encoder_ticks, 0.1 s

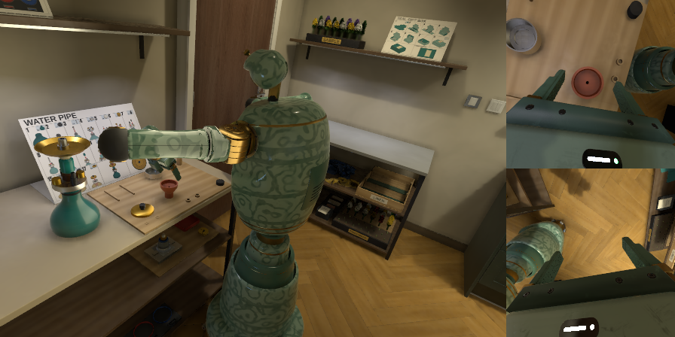R joints 92 14 87 122 52 122 2, 191 -568 175, 0 0 -100, 0 -100 0, 110. L joints 107 60 -114 121 116 -57 -20, 424 174 123, 1 -48 -88, -100 -4 1, 90. Torso joints 276. Base. Camera -384 918 716, 44 -78 -44, -83 -54 13
3093,2213,3040,3432,2643,3433,2076,110,3262,2732,755,3420,3368,1405,1816,90,276,0,0,2048

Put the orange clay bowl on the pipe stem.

3092,2213,3040,3431,2644,3433,2077,110,3241,2730,728,3417,3312,1467,1822,90,276,0,0,2048
